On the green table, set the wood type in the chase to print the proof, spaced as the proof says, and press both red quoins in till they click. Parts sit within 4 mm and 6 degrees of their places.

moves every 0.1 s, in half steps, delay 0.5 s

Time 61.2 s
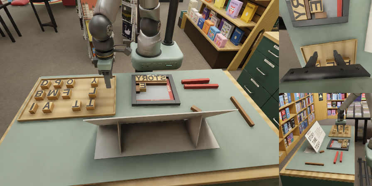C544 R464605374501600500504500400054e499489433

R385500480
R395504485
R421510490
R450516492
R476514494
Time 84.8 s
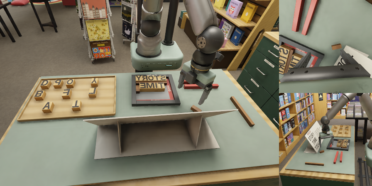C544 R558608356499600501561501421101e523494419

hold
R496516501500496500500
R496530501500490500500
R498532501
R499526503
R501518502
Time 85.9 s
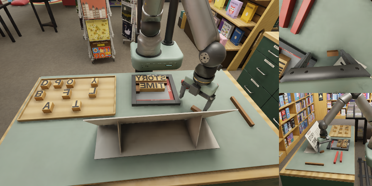C544 R559617355500600500568500427101e524498412

R500500500500500500460
R500500500500500500469
hold
hold
hold
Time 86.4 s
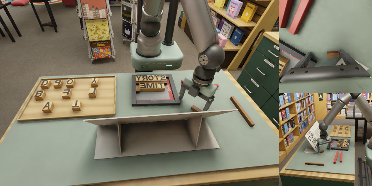C544 R559618355500600500568500427071e524498411

hold
R500486500e491496505
R497470503
R481454518500506500500
R466448539500516500500
R448462559500540500500
R434482573501562502500
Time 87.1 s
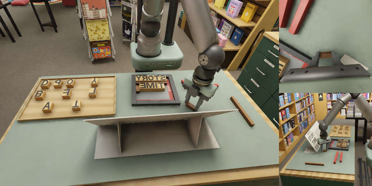C544 R559618355500600500568500427039e523498412

R433494575501572502500
R439500569500568500500
R455510550502550499500
R471518530502530499500
R486514514500514500500
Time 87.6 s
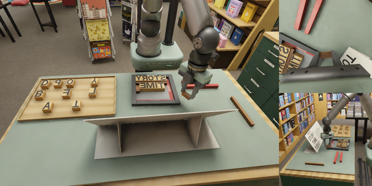C544 R550607365500600500550500413039e520488429

R497506503
R500502500501500502500
hold
hold
R500514500
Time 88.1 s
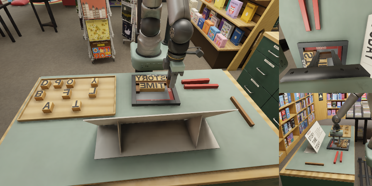C544 R537609379500600500505500400039e519485439

R502528499
R502530499
R501526502
R500518500
R499508498
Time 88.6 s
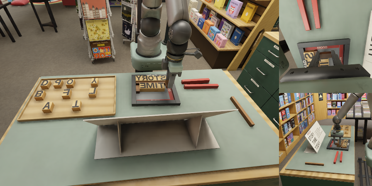C544 R537610379500600500504500400039e519485437

R496504500
R494502500500500500510
R496500500500500500505
hold
R500500500
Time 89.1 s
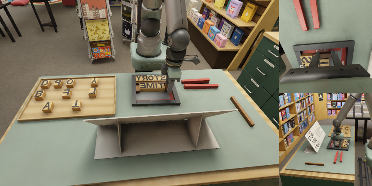C544 R537617379500600500504500400039e520487432

hold
hold
R500484500
R506466498500498500500
R530452489500488500500
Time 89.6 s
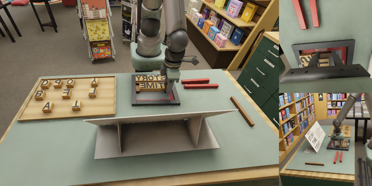C544 R536617379500600500504500400044e519487432

R559448475500474500482
R589466464500454500500
R608486456500436500500e514520447
R615498454502426499500
R613500454500424500500
R615502454499422498500
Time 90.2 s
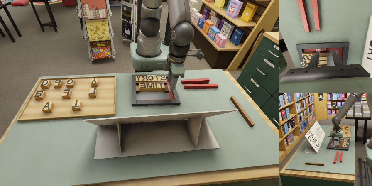C544 R543607376500600500514500401035e521485437

R615502454499424498500
R614500452500424500500
R615500454500424500500
R608504456499430498500
R594508462499438498500e540562444
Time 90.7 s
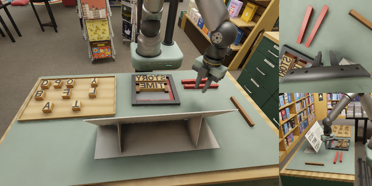C544 R574605364500600500574500433026e527494419

R568520472499454498500
R542528482500472500500
R519518493498486501500
R506508498
hold
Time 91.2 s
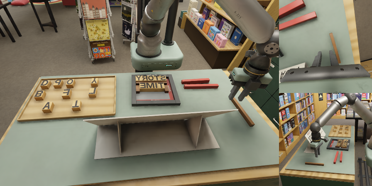C544 R604606351500600501600500496026e539510401

hold
hold
R498516501
R496532501502502499500
R498534501
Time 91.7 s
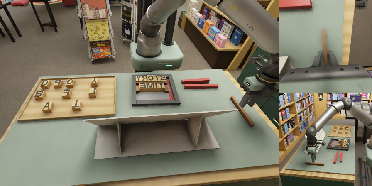C544 R610610349500600500600500510026e543515397

R500528500
R500518500
R500510500
hold
hold
R500500500498500501474
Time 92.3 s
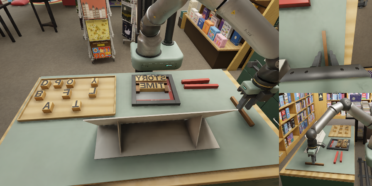C544 R610616349500600501600500509026e544518396

hold
hold
hold
hold
hold
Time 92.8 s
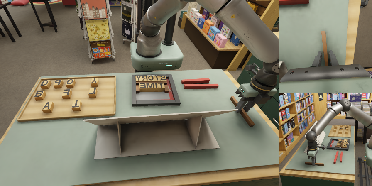C544 R610618349500600500600500509020e544518395

R500484500
R494466502
R469452514500506500500
R440448527502516499500
R412462538502534499500e439436547
R395484545500552500500e439436558
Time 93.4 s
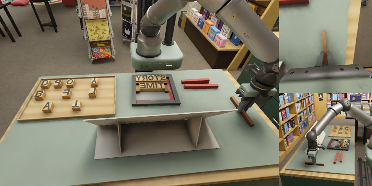C544 R610617349500600500600500509011e544518396

R384496545500562500500
R382498543500566500500
R384500538503566501500
R383500534503566501500
R380500529500566500500
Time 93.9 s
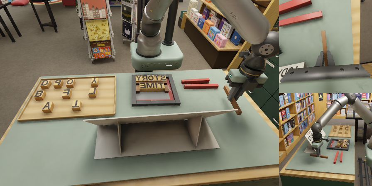C544 R591607357500600500599500483011e532502408

R379500525500566500500
R378500517501566502500
R378500513501566502500
R386500510501562502500
R398502507501554502500
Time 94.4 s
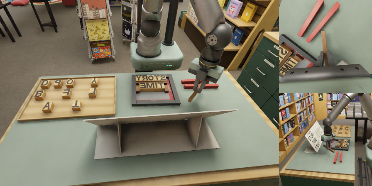C544 R558607367501600500569499428011e521490426

R424510503500540500500
R449516502500524500500
R476514499500510500500
R493508498
hold
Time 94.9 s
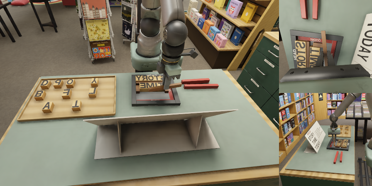C544 R526607371500600500515500401011e515486436

hold
hold
R502512499e491504488
R502526499
R500530500
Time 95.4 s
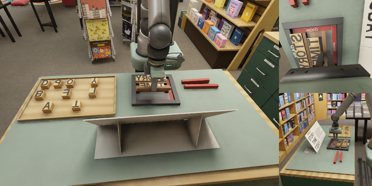C544 R519610371500600500504500400011e513487434

R503526501
R501518502
R498510501
R496504500
R496502500501502502510
R496502500500502500505
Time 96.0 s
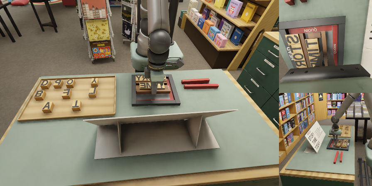C544 R520616371500600500504500400011e512488430

R498500501500500500500
R500500500
hold
hold
hold
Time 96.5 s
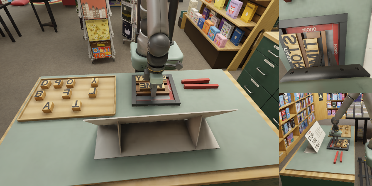C544 R519617371500600500503500400016e512489428

R500488500
R501476497
R501478485
R500490472
R500502468
R501508474
